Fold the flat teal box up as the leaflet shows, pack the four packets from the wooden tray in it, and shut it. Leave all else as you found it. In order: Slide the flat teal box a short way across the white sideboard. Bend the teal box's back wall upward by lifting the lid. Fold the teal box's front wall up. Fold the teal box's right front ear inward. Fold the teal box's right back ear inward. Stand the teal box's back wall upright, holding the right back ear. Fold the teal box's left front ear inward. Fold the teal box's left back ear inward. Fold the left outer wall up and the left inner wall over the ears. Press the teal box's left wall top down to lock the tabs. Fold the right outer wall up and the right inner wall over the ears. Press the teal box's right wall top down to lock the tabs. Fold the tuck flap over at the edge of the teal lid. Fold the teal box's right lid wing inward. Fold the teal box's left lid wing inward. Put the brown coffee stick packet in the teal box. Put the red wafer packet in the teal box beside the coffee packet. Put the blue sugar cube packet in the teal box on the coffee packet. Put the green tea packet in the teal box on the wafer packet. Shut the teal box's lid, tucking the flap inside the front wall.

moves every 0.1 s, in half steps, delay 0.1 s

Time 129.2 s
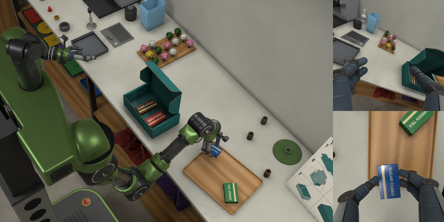C555 R568899483520597486441500419040t500472645i512529647m488529647e483877427 L427866583576546546563465431092t500555645i512446647m488446646e390884494

R351462517500438502500
R344478519500436502500
R340490520500436502500
R338498522500436502500
R344500529500436502500
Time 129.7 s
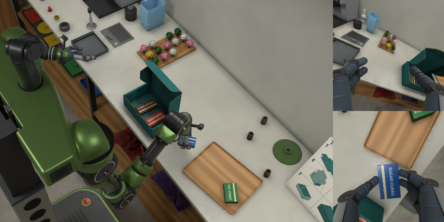C555 R538891487524597495480500402040t500472645i512529647m488529647e469881420 L427866583576546546563465431092t500555645i512446647m488446646e390884494

R356500542500436502500
R375500565502438502500
R392502589500440502500
R409502609500442502500
R417500619500444502500
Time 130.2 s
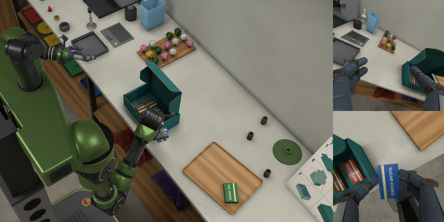C555 R510891498524597506524500403040t500472645i512529647m488529647e461883416 L427866583576546546563465431092t500555645i512446647m488446646e390884494

R420500622502452502500
R420498622502460502500
R420498622502472502500
R420498622502482500500
R433498600
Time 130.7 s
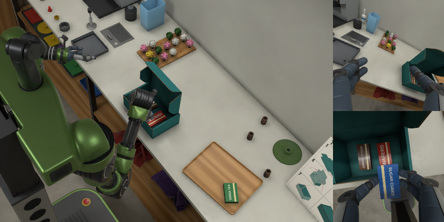C555 R493892524520597512554499416040t500472645i512529647m488529647e465879431 L427866583576546546563465431092t500555645i512446647m488446646e390884494

R458498562
hold
hold
hold
hold
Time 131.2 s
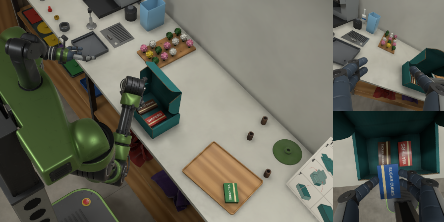C555 R484891537520597513557499418040t500472645i512529647m488529647e464876440 L427866584576546546563465431092t500555645i512446647m488446646e390884494

R527508526
R552520550
R568540562
R562560553
R544580534
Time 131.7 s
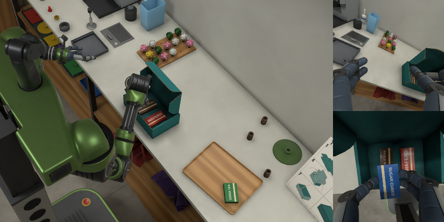C555 R491894544520597514557500418040t500472645i512529647m488529647e467874445 L427866584576546546563465431092t500555645i512446647m488446646e390884494

R527588518
R513576507
R504556501
R500530498
hold
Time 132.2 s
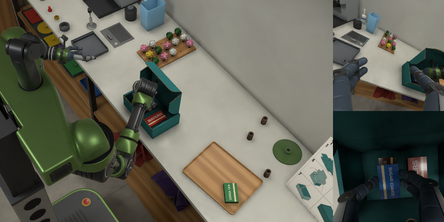C555 R497910549520597514557500418040t500472645i512529647m488529647e469873446 L427866583576546546563465431092t500555645i512446647m488446646e390884494

Rt500508498i500492498
hold
R500498498
hold
Rt500504499i500496499m500496499
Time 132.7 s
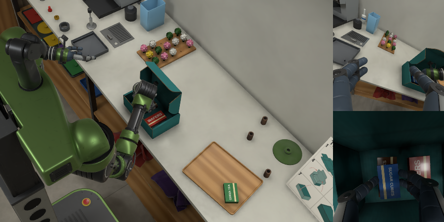C555 R497912549520597514557500418040t500472645i512529646m488529647e469873446 L427866583576546546563465431092t500555645i512446647m488446646e390884494

Rt500501500i500500501m500500501
R498492498t500499500i500502500m500502500
R498484498t500498500i500503500m500503500
R495462495t500496500i500504500m500504500
R488430489500498498500t500491500i500507500m500507500
R473410474503484488500t500485500i500513500m500513500
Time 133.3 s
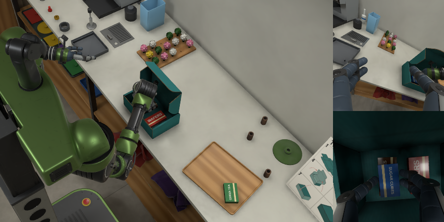C555 R497910549520597514557500418045t500469645i512532647m488532647e469873446 L427866583576546546563465431092t500555645i512446647m488446646e390884494

R456410449506462471500
R452430420511434451500t500492500
R465452396511410431500
R496474378509398422500
R529488369503398419500
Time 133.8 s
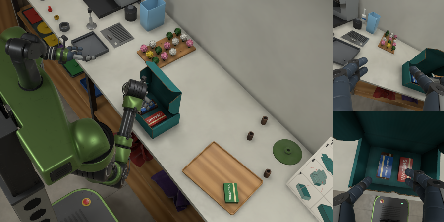C555 R490894538536589528578487439072t500455645i512544647m488544647e463878436 L427866584576546546563465431092t500555645i512446647m488446646e390884494

R554496366499404422500
R568498365494410425500
R575500365491416430500
R577500363487420436500
R580500366486426442500
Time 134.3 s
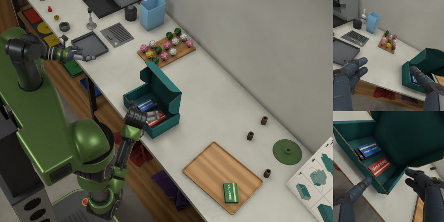C555 R500892512549564559580441498072t500455645i512544647m488544647e456884408 L427866583576546546563465431092t500555645i512446647m488446646e390884494

R587500374486430444500
R595502382485434448500
R608502391485436448500
R616502399483436447500
R623502404481434445500
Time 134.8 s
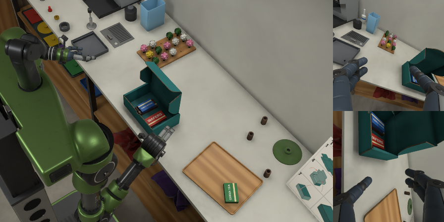C555 R519891487536553577541417537072t500455645i512544647m488544647e447883399 L427866583576546546563465431092t500555645i512446647m488446646e390884494

R627502407477430444500
R629502407474426441500
R629502405468422440500
R629500405463416437500
R629500407455412433500
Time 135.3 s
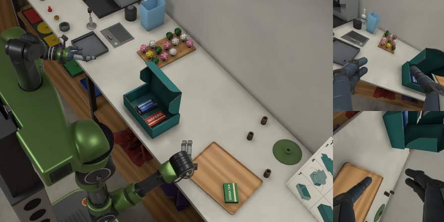C555 R543891469515554583482419556072t500455645i512544647m488544647e458883407 L427866583576546546563465431092t500555645i512446647m488446646e390884494

R626500411449406432500
R623506414441402432500
R618516419433398434500
R610528426430402438500
R598542434430408444500
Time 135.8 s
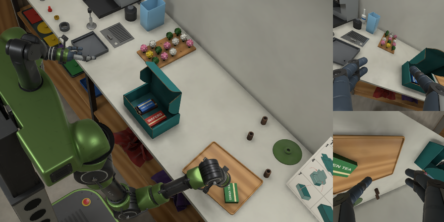C555 R568893451495579561417463541072t500455645i512544647m488544647e480880410 L427866583576546546563465431092t500555645i512446647m488446646e390884494

R585558441442426457500
R570576452457450470500
R551572464475472482500
R527550477
hold
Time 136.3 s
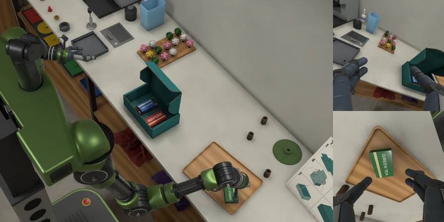C555 R585905439498597526400498501072t500455645i512544647m488544647e487878411 L427866583576546546563465431092t500555645i512446647m488446646e390884494

R503506497
hold
hold
hold
hold
hold
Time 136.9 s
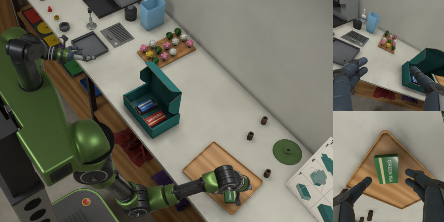C555 R587908438500597524400500499073t500455645i512544647m488544647e487878411 L427866583576546546563465431092t500555645i512446647m488446646e390884494

R498498500
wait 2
R498516500t500505500i500495500m500495500
R500534498
R501544496500498500500t500505500
R501542496t500505500i500495500m500495500
R500528498t500505500i500495500m500495500
R498514500t500505500i500495500m500495500
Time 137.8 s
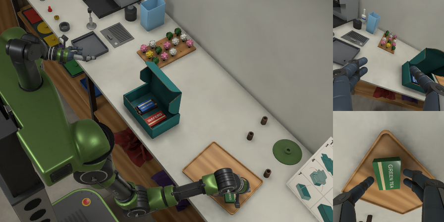C555 R587915437499597524400500499062t500460645i512539647m488540647e486878411 L427866583576546546563465431092t500555645i512446647m488446646e390884494

Rt500505500i500495500m500495500
Rt500505500i500495500m500495500
Rt500499500i500499500m500495500
Rt500502499i500498499m500498499
R498484500t500506499i500496499m500496499
R498458500t500511498i500494499m500495499
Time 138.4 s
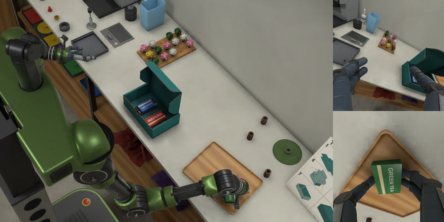C555 R587916437499597524400500498053t500464645i512534647m488534647e486878410 L427866583576546546563465431092t500555645i512446647m488446646e390884494

R488428508500504500500i500494499m500494499
R474404517500510500500i500493499m500493499
R447398536500518500500i500492499
R421406552500526500500
R396426571502534500500
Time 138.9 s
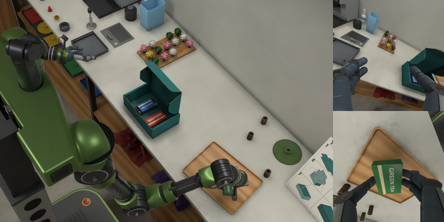C555 R582901441501597524400500505051t500466645i512534646m488534647e486878412 L427866583576546546563465431092t500555645i512446647m488446646e390884494

R381446585502540500500
R372466591502542500500
R365482595500544500500
R362492597500544502500
R360498596500544502500
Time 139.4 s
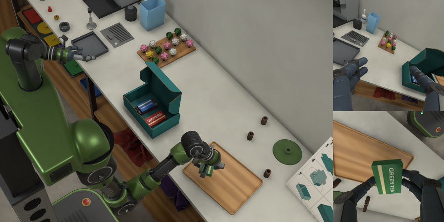C555 R557892459509597523406501533051t500466645i512534646m488534647e473881415 L427866583576546546564465431092t500555645i512446647m488446646e390884494

R362500597502544500500
R360500598503542497500
R360500598508534490500
R360502598516524481500
R366502600524512475500
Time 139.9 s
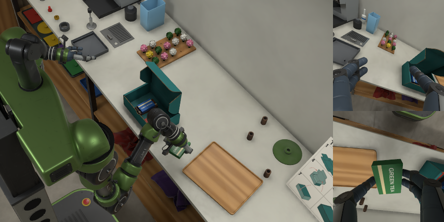C555 R529891480519596521419503559051t500466645i512534646m488534647e463882417 L427866583576546546564465431092t500555645i512446647m488446646e390884494

R376502606528506475500
R391502615529500480500
R405502625529498488500
R414502633526496495500
R417502635522492503500
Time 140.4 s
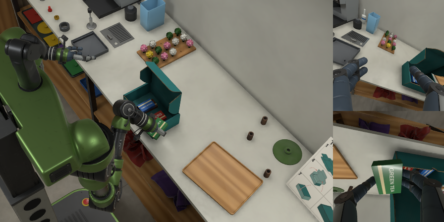C555 R506891503534586538422503563051t500466645i512534646m488534647e458883417 L427866583576546546563465431092t500555645i512446647m488446646e390884494

R432500612515492505500
R456500568
hold
R495500505
R500498498502498500500
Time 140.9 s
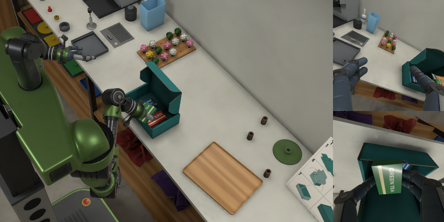C555 R495892521531583545420497560051t500466645i512534646m488534647e457881428 L427866584576546546563465431092t500555645i512446647m488446646e390884494

hold
hold
R518504520497504503500
R536510543494508507500
R549520558492510510500
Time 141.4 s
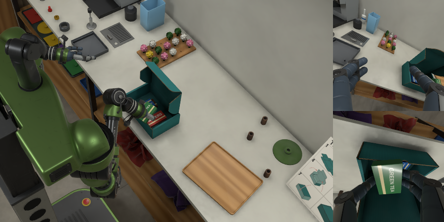C555 R497892523531584545421496561051t500466645i512534646m488534647e457881429 L427866583576546546563465431092t500555645i512446647m488446646e390884494

R551530558491512512500
R543546546491514514500
R536560532491516514500
R522572519489516514500
R514574509489514514500
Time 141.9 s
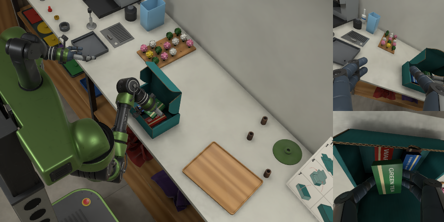C555 R506901533526589536427494568051t500466645i512534646m488534647e462876443 L427866584576546546563465431092t500555645i512446647m488446646e390884494

R507564504490512510500
R502548498492510508500
R500528498
hold
hold
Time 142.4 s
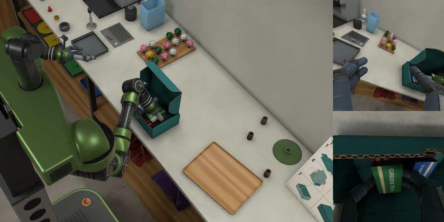C555 R507912534523593529433494574051t500466645i512534646m488534647e464873448 L427866584576546546563465431092t500555645i512446647m488446646e390884494

hold
R500498498t500506499i500495499m500494499
R500496498t500502500i500498500m500498500 L498498498500498498500
R500490498502498498500t500499500i500501500m500501500
R499478496505496497500t500498500i500502500m500502500 L507496495500500502500
R492448490510490492500t500497500i500503500m500504500 L549480492501508513500
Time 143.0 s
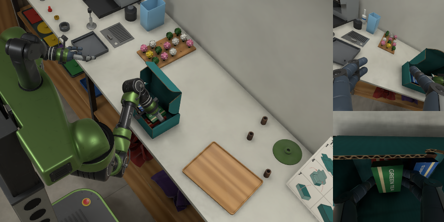C555 R507912534523593529433494574052t500465645i512535647m488534647e464873448 L427866584576546547564464432092t500555645i512446647m488446646e390884493

R483420482515484487500t500496500i500504500m500505500 L598464491503518523500
R465406462520482484500t500494500i500506500m500506500 L636450489505524532500
R450412438526484485500 L651444486505526534500
R447434413544502505500 L655444485505524534500
R459456399563522530500 L653444484505522532500
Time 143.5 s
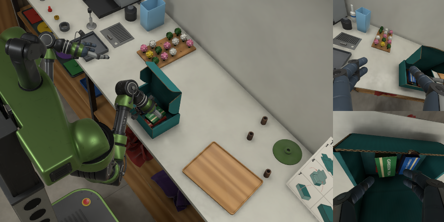C555 R503898530527587541426492566064t500459645i512540647m488541647e461877438 L445860582572557539560475424092t500555645i512446647m488446646e390883504

R477474407571538548500 L632452484505518526500
R492484425568546556500 L610460485502514517500
R500490443563548557500 L590468489502510511500
R505494450559550558500 L580472491502508509500
R511498457552554561500 L576476488502508509500
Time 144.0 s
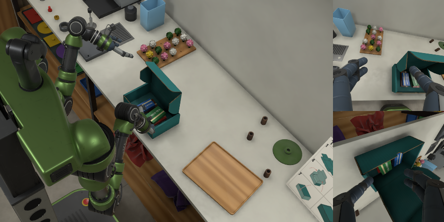C555 R498891514519567572452443566067t500458645i512542646m488542647e457883412 L472851580566568532554487417092t500555645i512446647m488446646e402879523

R516500465547558568500 L575478486502508509500
R521504470541562573500 L577480486500506508500
R524504475539562576500 L575482484500506508500
R527506477534564577500 L572492479500506508500
R530506484532564581500 L568500472502508509500
